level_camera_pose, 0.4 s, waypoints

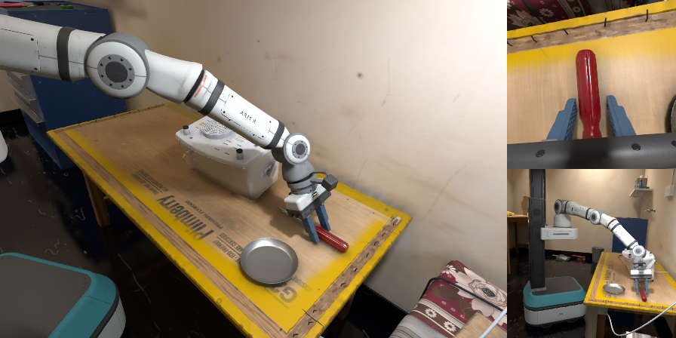R 185 508 546, 39 89 -23, -70 12 -71, 38. Base. Camera 528, 2 52 85, 100 -4 0
R546627387539589477430512429038 B500500500

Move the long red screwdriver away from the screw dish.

R545622386539589476430512430038
